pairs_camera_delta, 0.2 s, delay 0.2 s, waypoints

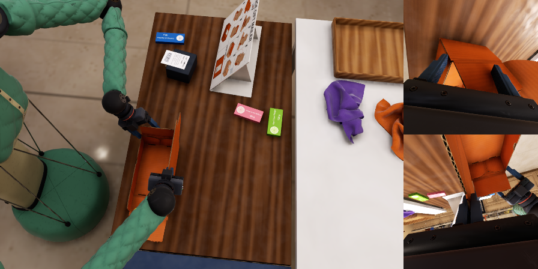R -114 129 1318, 4 -35 94, -99 -14 0, 3. L -218 -10 1519, 50 52 69, 86 -29 -41, 86. Base. Camera 1480, 0 -42 -91

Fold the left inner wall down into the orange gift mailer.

R: position x=-1 y=+2 z=+6 rotation rx=+0.4 ry=-1.1 rz=-0.2 grip=-3 | L: position x=-4 y=+1 z=-3 rotation rx=+2.9 ry=+6.2 rz=+3.2 grip=-1 | base forward=+0 left=+0 turn_left=+0.0
